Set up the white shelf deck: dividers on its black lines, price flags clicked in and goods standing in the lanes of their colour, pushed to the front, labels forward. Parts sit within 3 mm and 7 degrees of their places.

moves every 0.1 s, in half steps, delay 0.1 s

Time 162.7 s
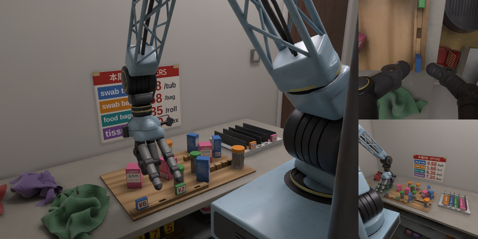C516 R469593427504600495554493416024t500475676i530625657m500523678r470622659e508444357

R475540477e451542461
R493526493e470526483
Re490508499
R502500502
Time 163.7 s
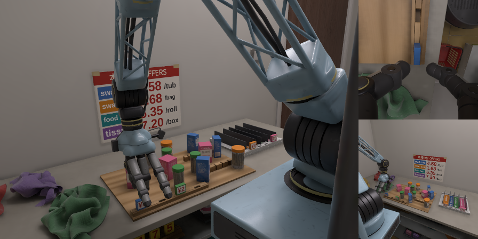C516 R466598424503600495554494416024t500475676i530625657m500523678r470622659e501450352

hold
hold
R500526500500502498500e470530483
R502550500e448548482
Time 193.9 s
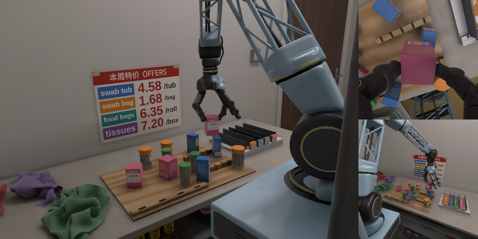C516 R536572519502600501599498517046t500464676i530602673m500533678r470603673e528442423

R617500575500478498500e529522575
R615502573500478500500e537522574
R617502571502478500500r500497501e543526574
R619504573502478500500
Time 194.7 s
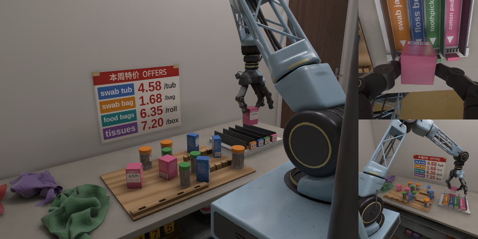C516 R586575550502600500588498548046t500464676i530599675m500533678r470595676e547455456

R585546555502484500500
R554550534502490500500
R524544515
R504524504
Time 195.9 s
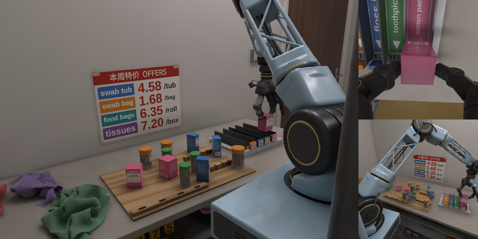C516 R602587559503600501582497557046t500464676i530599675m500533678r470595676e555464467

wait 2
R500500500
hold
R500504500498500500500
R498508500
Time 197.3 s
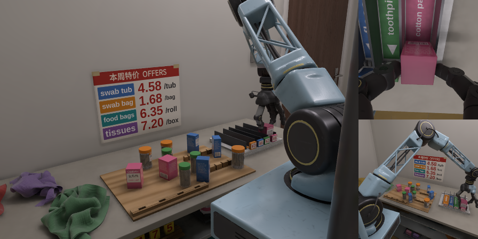C516 R602601559502600500582498557046t500464676i530599675m500533677r470595676e555470473

hold
hold
R502500498t500504499m500493499
Rt500501500m500499500
Rt500499500m500501500
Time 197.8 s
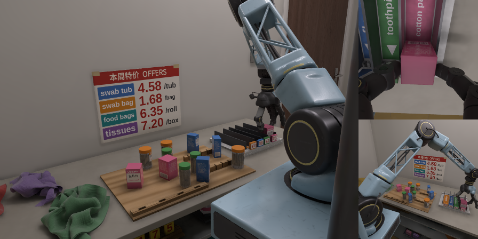C516 R603601559502600500582498557048t500463676i530599675m500534678r470595676e555470472

R500502498t500499500
Rt500499500m500501500
Rt500499500
Rt500495500m500504500
R500496500t500495500
R498476500t500496500
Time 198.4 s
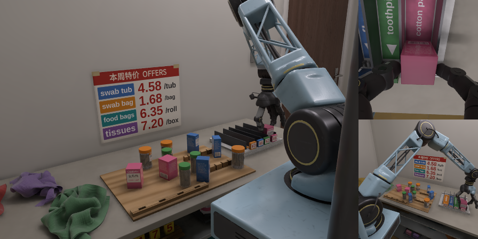C516 R603601559502600500582498557053t500460676i530599675m500537678r470595676e555469472

R491454495i500513492r500514492
R459444478500496500500i500519488r500517491
R425448460500494500500i500519487r500517490
R398464449500492500500i500512491r500515490
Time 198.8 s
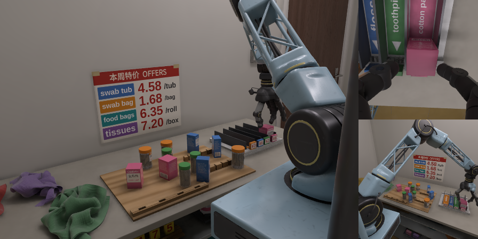C516 R597592556502600501581498558058t500458676i530612667m500539678r470608669e551462464

R387484443498492500500i500506495r500513490
R385496441498492500500r500511492
R385498441498492500500r500507494
R384496441500492500500i500505496e451472441
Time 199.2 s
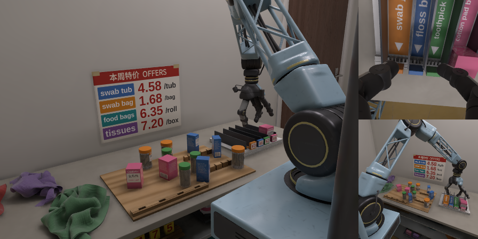C516 R574589544502600501578498563058t500458676i530619662m500539678r470623658e541453451

R385496443500490500500i500505496e453476441
R385496443498490502500e459478442
R386496441498492502500r500503497e463480444
R386498441500492500500i500502498r500503497e466480446
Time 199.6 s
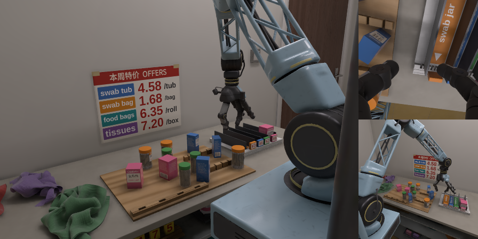C516 R549588531502600501573498568058t500458676i530623659m500539678r470619662e532448438

R385498441500492500500r500503497e468484447
R387496443498492500500r500503497e468488449
R386498441498492500500i500503497r500503497e468490449
R385498441500490502500e470490451
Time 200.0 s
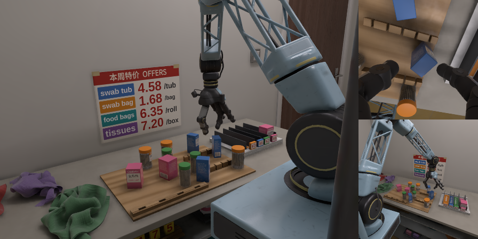C516 R525587518503600501569497572058t500458676i530622659m500539678r470617664e524445426

R384496441500490502500
R386496441498492500500
R387498443498492500500
R395502446500492500500r500506495
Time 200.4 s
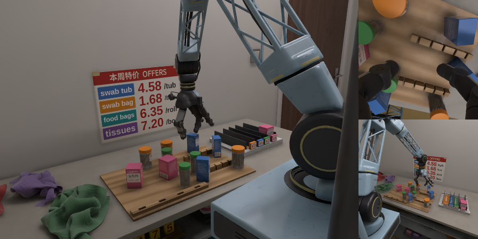C516 R501587506502600502565497576058t500458676i530622659m500539678r470616665e518444416

R410506452500494502500
R434512465500496502500
R459514479r500505496
R481510490498498500500r500505496
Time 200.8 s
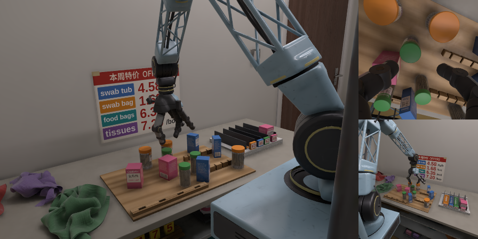C516 R484588497502600502561497579058t500458676i530622659m500539678r470618663e513445412

Rr500505496
Rr500504496
Rr500503497
R500504500t500502500i500502498m500499500
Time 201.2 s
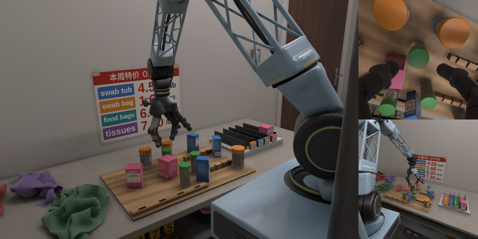C516 R482589496502600501561498579058t500458676i530622659m500539678r470623659e512446412

R500526500m500498500r500501499
R502550500500498502500t500505499i500500499m500493499r500497503
R502556500t500501500i500503497m500500501r500501500
R500544500t500504500i500503497m500495500r500499501
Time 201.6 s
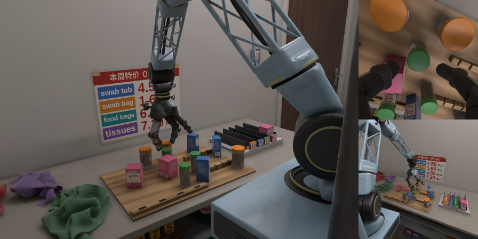C516 R482596496502600501560498580052t500460675i530620661m500536677r470624658e509449416

R500524500t500500501m500502501r500501499
Ri500505496m500501500r500501499
Rr500503497
Rt500499500
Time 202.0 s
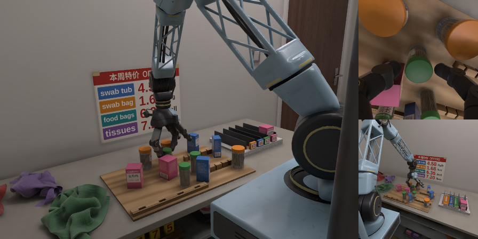C516 R482601496501600501560498580052t500461676i530620661m500537678r470622659e508450417

R500500500t500502500m500498500r500502498
R502500498t500506500m500494500
Rt500509500i500502498m500490500
Rt500506500m500495500
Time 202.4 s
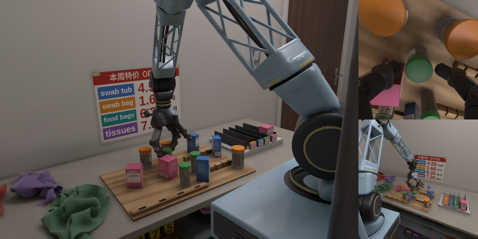C516 R483601496501600502560498580048t500463676i530623659m500534678r470622660e508450417

R500500500t500506500m500495500
Rt500502499m500497499
Rt500505499i500500499m500492498r500501499
Rt500507497i500496504m500487496r500496503
Ri500492506r500492506
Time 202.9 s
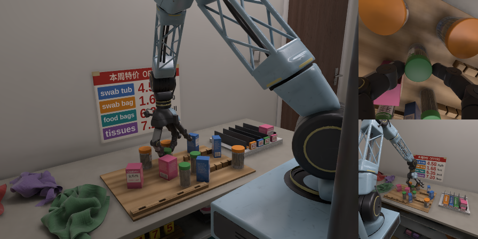C516 R483601496501600502560498580038t500468676i530620661m500529678r470621660e508450417

Rt500509498i500492506m500487497r500492506
R500496500i500492506r500495504
R502474500i500492505r500498501
R506446501500498500500i500493505m500487496
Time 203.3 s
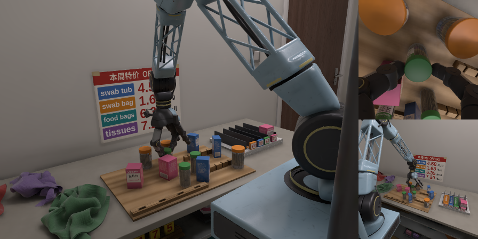C516 R483600496501600501560498580037t500469676i530612668m500529678r470609670e509449416

R525418511500490500500m500486496
R549404527500480498500i500495503r500496502
R579412541500470498500i500499500r500494503
R600434551498462500500i500501499r500493504e566472513
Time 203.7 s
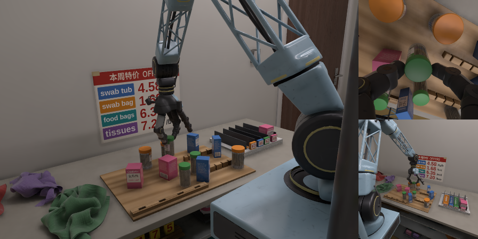C516 R490583499501600502552498585037t500469676i530604673m500529678r470607671e522441413

R613460557498456500500i500499500r500494503
R618478561498454500500i500496502r500494503
R620490563500454498500
R622496563500454498500i500495502r500496502
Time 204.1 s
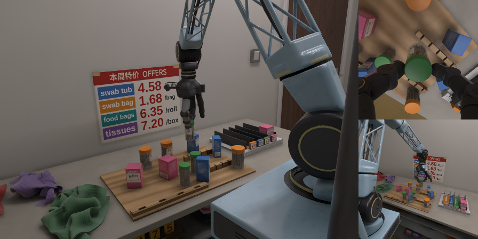C516 R513575512500600501522499598037t500469676i530602673m500529678r470599675e534438420

R620500561500452500500
R620500561500452500500i500496502r500497501
R620500561502452500500i500496502
R620500561502454500500
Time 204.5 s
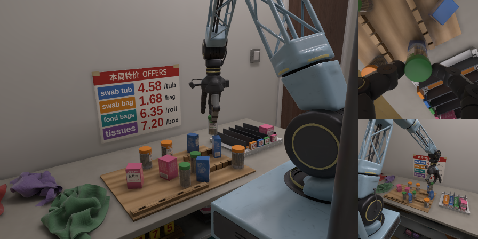C516 R539575525499600500487499599037t500469676i530598675m500529678r470595676e545439431

R620500561502454500500
R620500563500452500500
R620502561500452498500
R620502561502454500500e550526553
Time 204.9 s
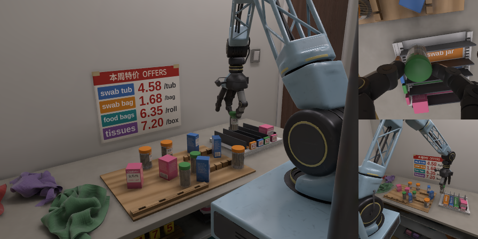C516 R564575538499600500453499588036t500469676i530595676m500529678r470594676e556443443

R611504556502456500500
R600508549502460500500
R573512536502470500500
R547512525502482500500
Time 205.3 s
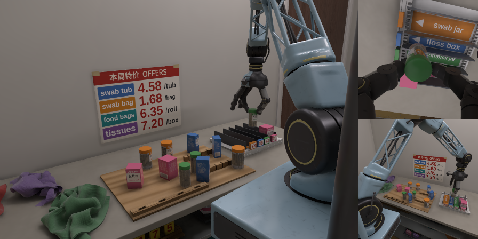C516 R587576549498600500428499570036t500469676i530595676m500529678r470594676e567449453

R519506512
hold
hold
R500500500
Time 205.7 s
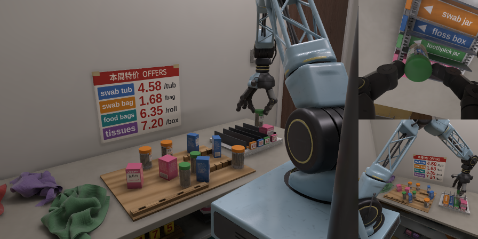C516 R591578551498600500425498566036t500469676i530595676m500529678r470594676e568450454

R500500500500498500500
hold
R500508498
R502526498
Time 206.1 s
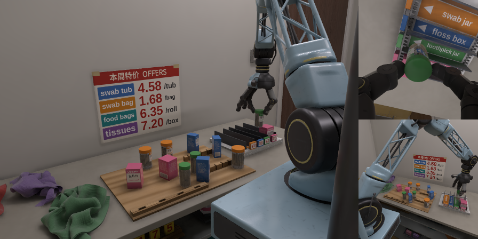C516 R591578551498600500424498565036t500469676i530595676m500529678r470594676e568450454

R504540500502500500500
R504538500
R502526498
hold
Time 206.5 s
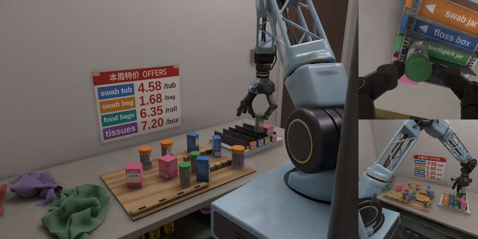C516 R591585551498600501424498565036t500469676i530595676m500529678r470594676e569452457

hold
hold
R500500500500498500500
R500500500
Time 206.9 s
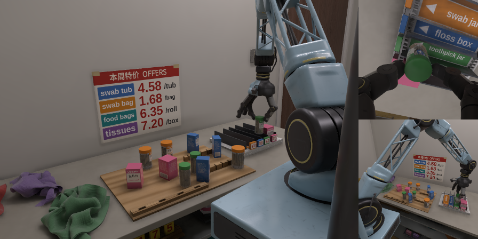C516 R591586551498600501424498565036t500469676i530595676m500529678r470594676e569452457

hold
R500500498
R500504500500502498500
R500510500
R500518500
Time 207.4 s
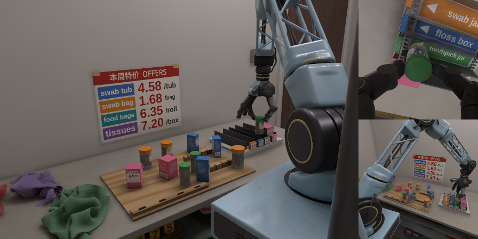C516 R591587551499600501424498565036t500469676i530595676m500529678r470594676e568453458

R500530500
R500544500
R500550498
R504544496
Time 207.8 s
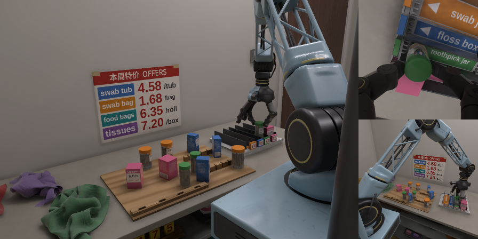C516 R591596551499600501424499565036t500469676i530595676m500529678r470594676e569456461

R504528496
R502512498
hold
hold
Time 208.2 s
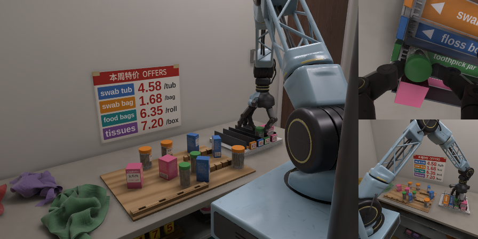C516 R592600551499600501424498565036t500469676i530595676m500529678r470594676e569457463

hold
R500502498t500504499m500493498
R500504498t500501500m500499500
Rt500499500m500501500
R500502500t500499500
Rt500498500m500501500
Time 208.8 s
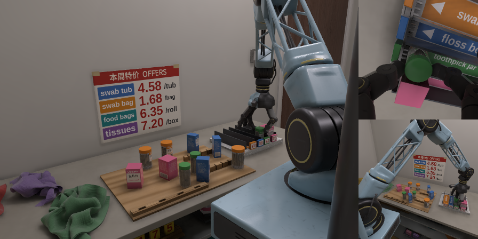C516 R592600550499600501424498565040t500468676i530595676m500530678r470594676e569458463

hold
Rt500495500i500502499m500505500r500502499
R500496500t500492500i500515492m500508500r500515492
R498474498t500494500i500522487m500507500r500520489
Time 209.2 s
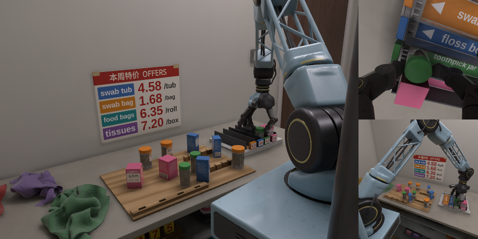C516 R592600550499600501424498565047t500464676i530598675m500534678r470598675e569458463

R491450491500504500500i500522485m500504500r500520488
R464440464502516500500i500514490r500516489e468456447
R434446435504526498500i500510492r500511491
R410466416504534498500r500508493
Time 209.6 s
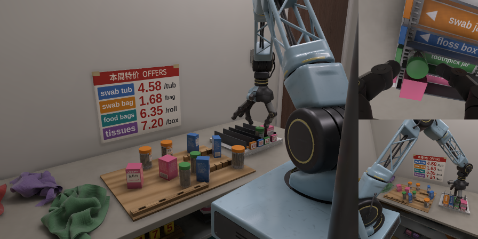C516 R585589543499600503431497573054t500460676i530621660m500538678r470620661e563449452

R405484408504540498500i500504497
R409498412502540500500
R412498415502536500500
R416498417502534500500e470470433
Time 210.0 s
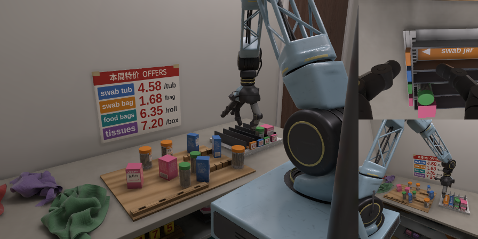C516 R566587525502600506455495589054t500460676i530624658m500538678r470624657e553440436

R416498419504534500500i500501499e485470435
R421498423504534500500e495474438
R423500424502532502500e500478444
R423500426502530502500i500502498e500480448
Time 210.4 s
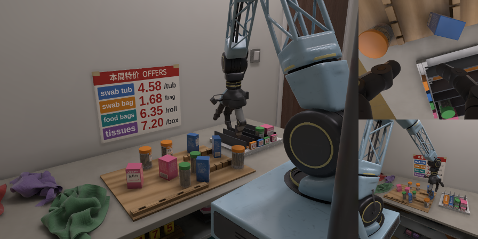C516 R549587508504600509478492597054t500460676i530623658m500538678r470624657e551434422

R425498428504530502500e500482452
R426498430504530502500e493484453
R428498430502530502500e485488453
R428500430502530502500e483490454
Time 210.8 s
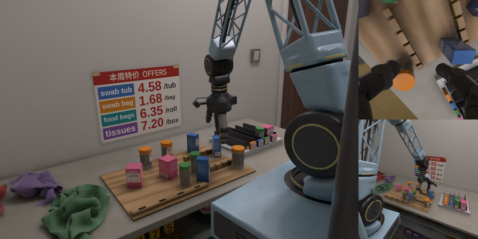C516 R533587493505599511500489599054t500460676i530623659m500538678r470624657e549431411

R430500432504530502500
R432498433504528502500
R430498432504528502500
R430498432504528504500
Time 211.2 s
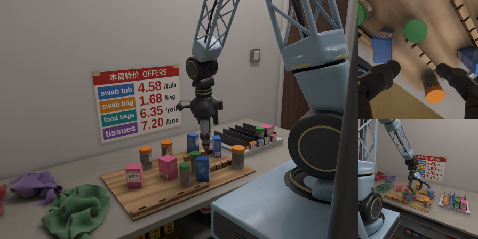C516 R518586478508599514521485597054t500460676i530623659m500538678r470624657e545429402

R430502432504530504500
R430504430504530504500
R432506433504528502500
R448512450502522502500
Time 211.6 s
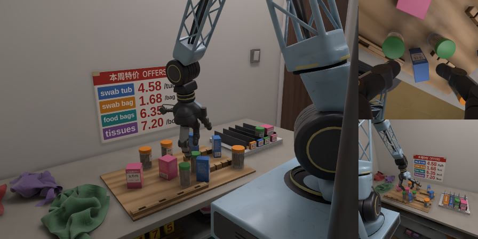C516 R504587464509598516542481589054t500460676i530623659m500538678r470624657e541429394

R468516469500514502500
R486512487
hold
hold
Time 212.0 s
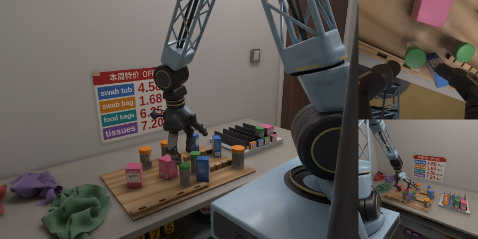C516 R500589460510598516547481586054t500460676i530623659m500538678r470624657e537430393

hold
R502516502500496500500
R502534502
R502548502500496500500
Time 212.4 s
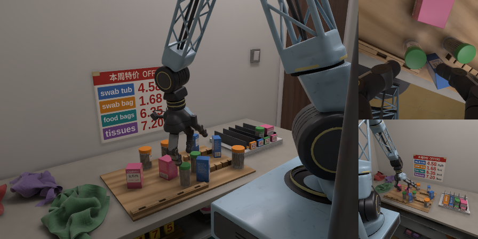C516 R500593460509598516546481587054t500460676i530623659m500538678r470624657e535431395

R502550500
R502542500
R500528500
R500514500
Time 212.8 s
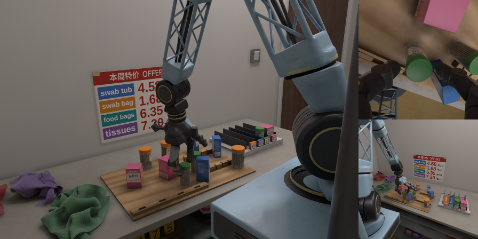C516 R500601460509598516545481588054t500460676i530623659m500538678r470624657e527435398

hold
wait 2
Rt500504500i500502498m500496500
Rt500507500m500492500
Rm500489500
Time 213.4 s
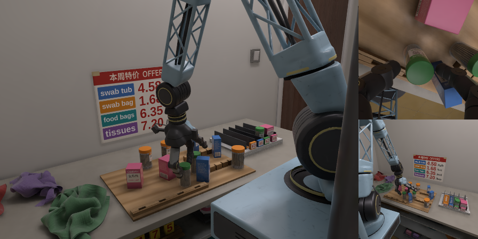C516 R500602460509598516545481587049t500463676i530622659m500535678r470624657e527435399

Rt500505500m500494500
Rt500505500m500495500
Rt500503499m500496498r500500501
Rt500506498i500499500m500491497r500495504
Rt500508497i500495504m500486495r500493506
